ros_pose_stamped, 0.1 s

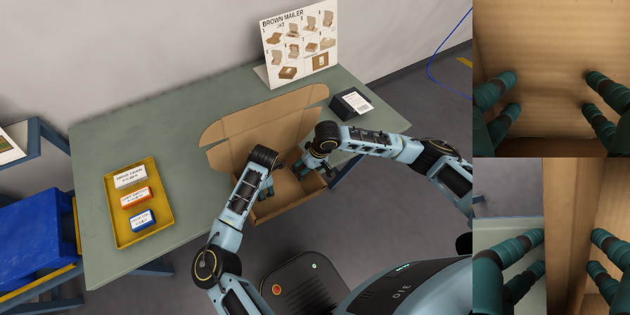R 464 -132 834, 0 0 -100, 4 100 0, 42, tips 19 -14 131, 19 45 130, -19 45 130, -19 -12 132. L 494 63 817, 0 0 -100, -100 3 0, 65, tips 19 40 131, 19 -40 131, -19 -40 131, -19 41 131. Base. Camera 256 255 1561, 46 -21 -87, -45 -89 -3
right_pose: {position: {x: 0.4636, y: -0.1321, z: 0.8341}, orientation: {x: -0.018, y: -1.000, z: 0.001, w: 0.002}}
right_gripper: {position: 0.0420}
right_thumb: {thumb_x: 0.0188, thumb_y: -0.0135, thumb_z: 0.1313}
right_index: {index_x: 0.0186, index_y: 0.0447, index_z: 0.1304}
right_middle: {middle_x: -0.0186, middle_y: 0.0447, middle_z: 0.1304}
right_ring: {ring_x: -0.0186, ring_y: -0.0121, ring_z: 0.1315}
left_pose: {position: {x: 0.4937, y: 0.0627, z: 0.8170}, orientation: {x: 0.696, y: -0.718, z: 0.000, w: 0.000}}
left_gripper: {position: 0.0645}
left_thumb: {thumb_x: 0.0186, thumb_y: 0.0404, thumb_z: 0.1312}
left_index: {index_x: 0.0186, index_y: -0.0403, index_z: 0.1311}
left_middle: {middle_x: -0.0186, middle_y: -0.0400, middle_z: 0.1311}
left_ring: {ring_x: -0.0186, ring_y: 0.0408, ring_z: 0.1313}
base: {forward: 0.0000, left: 0.0000, turn_left: 0.000}

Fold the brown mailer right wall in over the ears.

right_pose: {position: {x: 0.4647, y: -0.1323, z: 0.8332}, orientation: {x: -0.019, y: -1.000, z: 0.002, w: 0.003}}
right_gripper: {position: 0.0239}
right_thumb: {thumb_x: 0.0188, thumb_y: -0.0025, thumb_z: 0.1273}
right_index: {index_x: 0.0186, index_y: 0.0277, index_z: 0.1304}
right_middle: {middle_x: -0.0186, middle_y: 0.0277, middle_z: 0.1304}
right_ring: {ring_x: -0.0186, ring_y: 0.0019, ring_z: 0.1255}
left_pose: {position: {x: 0.4934, y: 0.0634, z: 0.8073}, orientation: {x: 0.694, y: -0.720, z: -0.001, w: 0.002}}
left_gripper: {position: 0.0673}
left_thumb: {thumb_x: 0.0186, thumb_y: 0.0409, thumb_z: 0.1314}
left_index: {index_x: 0.0186, index_y: -0.0423, index_z: 0.1313}
left_middle: {middle_x: -0.0186, middle_y: -0.0365, middle_z: 0.1311}
left_ring: {ring_x: -0.0186, ring_y: 0.0389, ring_z: 0.1320}
